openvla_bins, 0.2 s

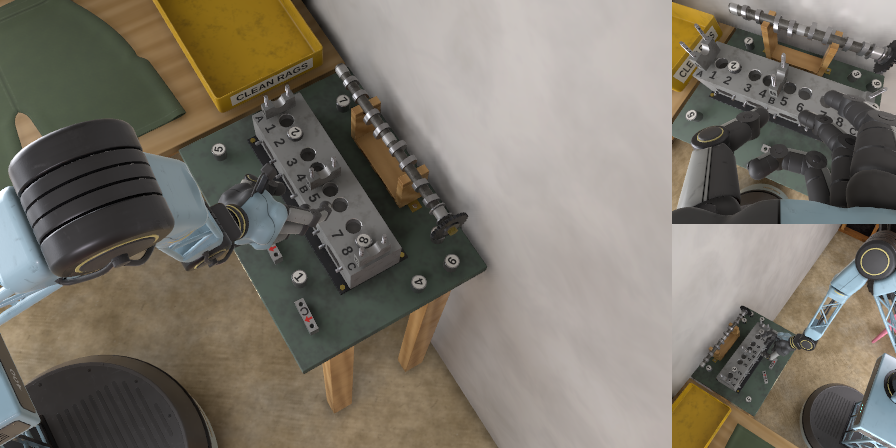R -84 -42 1385, 46 -22 86, 76 60 -25, 39, tips 0 -33 176, 30 60 178, 0 30 178, -30 -25 119. Base. Camera 2252, -1 -39 -92

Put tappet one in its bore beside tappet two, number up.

129 162 119 127 124 128 66 128 128 128 128 128 128 128 128 128 128 128 128 128 128 128
